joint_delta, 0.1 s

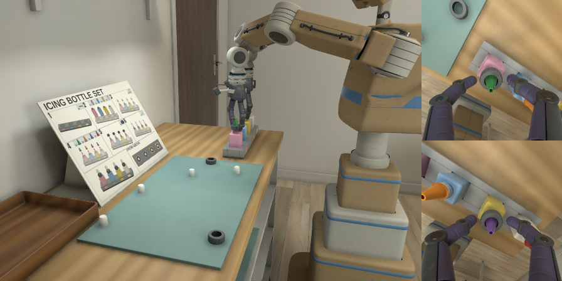R joints 113 -11 -126 57 -66 38 -140, 473 -73 116, 0 0 -100, 50 -86 0, 46, tips 0 -31 146, 0 31 147. L joints 111 -3 -118 62 -72 30 -78, 469 101 115, 0 0 -100, 59 -81 0, 47, tips 0 32 146, 0 -32 147. Torso joints 457. Base. Camera 229 1233 425, 27 -91 -30, -96 -28 0

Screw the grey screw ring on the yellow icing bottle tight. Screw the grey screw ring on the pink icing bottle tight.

R502500501501499499501501t500499500i500500500 L500499502498495500726501t500500500i500500500 T499 B500500500
